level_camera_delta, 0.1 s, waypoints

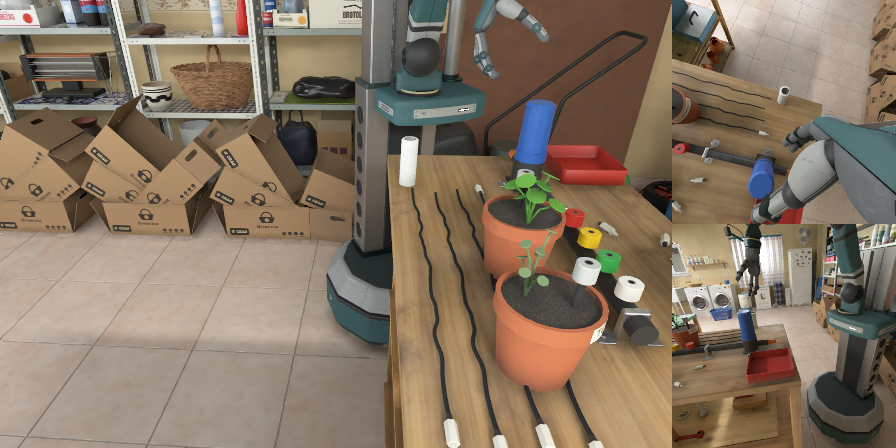R 331 150 883, 53 73 -43, -68 67 30, 88, tips 15 -5 125, 21 98 126, 4 98 125. Base. Camera 1249, -1 50 87, 100 1 0

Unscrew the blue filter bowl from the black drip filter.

R552497487518568497500t500500500i500500499m500500500 B501500500
